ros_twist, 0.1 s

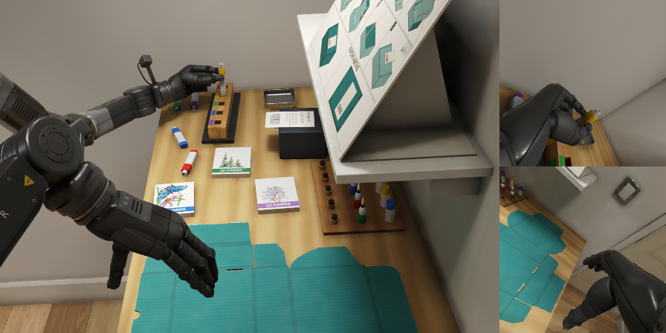R 407 -200 262, 0 0 -100, 100 0 0, 96, tips 15 -12 123, 21 106 124, 4 106 125, -13 107 122, -28 104 102. L 458 743 104, 100 -6 1, -6 -100 -1, 5, tips 15 -33 124, 15 -62 125, 7 -45 62, -10 -43 55, -22 -42 51. Base. Camera 527 -805 807, 0 84 -54, 100 -3 -5

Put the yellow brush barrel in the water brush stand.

right_twist: {linear: {x: 0.000, y: 0.000, z: 0.000}, angular: {x: 0.00, y: 0.00, z: 0.00}}
right_gripper: {position: 0.096}
right_thumb: {thumb_x: 0.000, thumb_y: 0.000, thumb_z: 0.000}
right_index: {index_x: 0.000, index_y: 0.000, index_z: 0.000}
right_middle: {middle_x: 0.000, middle_y: 0.000, middle_z: 0.000}
right_ring: {ring_x: 0.000, ring_y: 0.000, ring_z: 0.000}
right_little: {little_x: 0.000, little_y: 0.000, little_z: 0.000}
left_twist: {linear: {x: 0.010, y: 0.001, z: -0.019}, angular: {x: 0.00, y: 0.00, z: 0.00}}
left_gripper: {position: 0.000}
left_thumb: {thumb_x: 0.000, thumb_y: 0.000, thumb_z: 0.000}
left_index: {index_x: 0.000, index_y: 0.000, index_z: 0.000}
left_middle: {middle_x: 0.000, middle_y: 0.000, middle_z: 0.000}
left_ring: {ring_x: 0.000, ring_y: 0.000, ring_z: 0.000}
left_little: {little_x: 0.000, little_y: 0.000, little_z: 0.000}
cmd_vel: {linear: {x: 0.000, y: 0.000}, angular: {z: 0.00}}
